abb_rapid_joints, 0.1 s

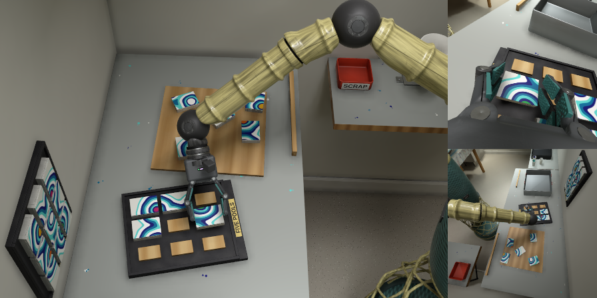R joints 115 0 37 74 16 -64 69, 748 211 64, -49 60 -63, 80 59 -6, 74. Torso joints 547. Base. Camera 375 908 1384, 26 -55 -80, -90 -44 1
MoveAbsJ [114.7,0.1,37.4,73.7,16.1,-64.2,68.7], vmax, fine, tool0;
g_MoveTo 74.2;
Set_torso [546.6];
Set_base [0.0,0.0,0.0];

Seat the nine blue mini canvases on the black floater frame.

MoveAbsJ [114.4,0.1,37.3,73.6,16.1,-64.0,68.5], vmax, fine, tool0;
g_MoveTo 66.2;
Set_base [0.2,0.0,0.0];
